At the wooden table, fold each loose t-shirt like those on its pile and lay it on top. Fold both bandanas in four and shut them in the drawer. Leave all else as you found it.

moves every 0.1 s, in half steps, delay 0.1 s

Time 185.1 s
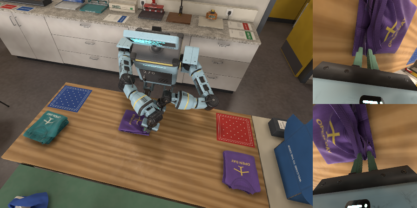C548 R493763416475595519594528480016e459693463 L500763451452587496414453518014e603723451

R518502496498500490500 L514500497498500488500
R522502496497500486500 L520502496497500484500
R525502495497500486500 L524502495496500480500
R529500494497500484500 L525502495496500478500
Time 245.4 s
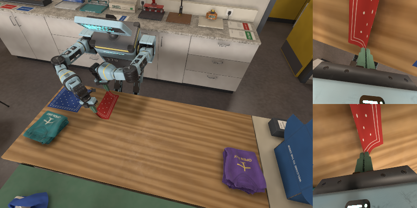C548 R397758452530595494593469480002e330696513 L409758509530595494407531520002e462690484

R471530506498500488500 L469530507498500490500
R473530506498500490500 L473528508498500492500
R475524505498500492500 L475524505496500493500
R477520505498500492500 L477520505496500493500
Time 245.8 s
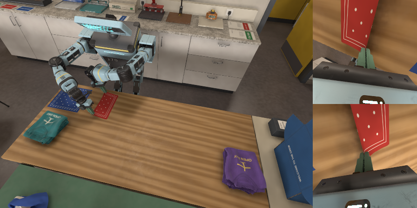C548 R390764453537593492591462481002e324701518 L402765510537593492409538519002e452694488

R480518504499500494500 L483516506499500494500
R490512502499500496500 L491510504
hold
R500500500
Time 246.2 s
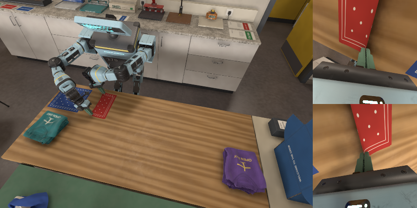C548 R388767454540591491589459481002e321704520 L400767511539591492410540519002e448696491

hold
hold
hold
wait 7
R498500500500500502514 L498500500500500500514
